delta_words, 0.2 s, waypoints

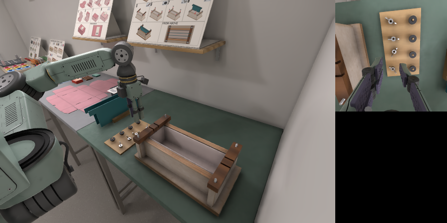R -153 358 546, 1 100 -1, -72 1 70, 33. Base. Camera 478, -3 54 84, 100 5 0

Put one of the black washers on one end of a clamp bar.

R left 31 down 32 away 29 cw 3 B500500500
